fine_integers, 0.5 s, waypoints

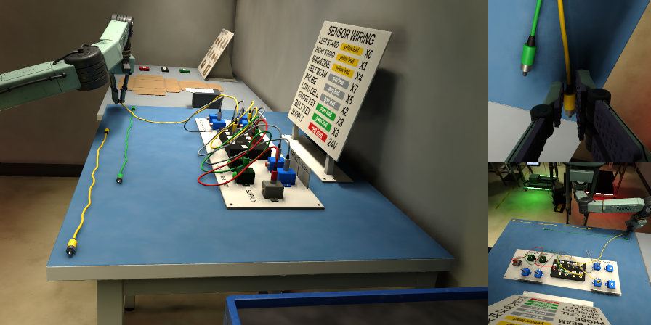R 629 430 42, -4 14 -99, -95 -31 0, 12. Base. Camera 715 -1257 397, 21 92 -32, 98 -19 9
62880,43032,4176,-24614,17915,1827,1167,0,0,0

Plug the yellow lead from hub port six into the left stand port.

69275,39115,11541,-28172,15346,-2414,31,18,-21,-1
